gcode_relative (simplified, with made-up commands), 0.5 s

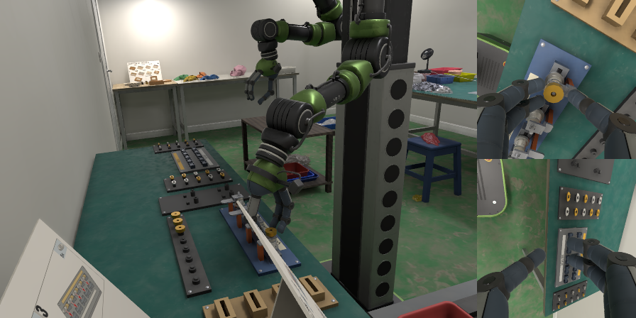R 224 -198 249, 47 7 -88, 87 12 48, 26, tips 0 -22 145, 12 21 147, -12 21 147. L 443 391 71, -1 0 -100, 94 33 -1, 27, tips 0 22 146, 12 -22 147, -12 -21 146. Base. Camera 707 1006 450, -30 -90 -31, -94 33 -6

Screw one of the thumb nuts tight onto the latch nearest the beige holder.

T1 G91 G1 X0.0 Y0.0 Z0.0 A0.0 B0.0 C0.0 S25.5
T2 G91 G1 X-0.5 Y-0.3 Z-0.4 A0.0 B0.0 C0.0 S12.9
T2 M100 (thumb) 0.0 -7.6 0.1
T2 M100 (index) 0.0 8.0 0.1
T2 M100 (middle) 0.0 7.0 0.5
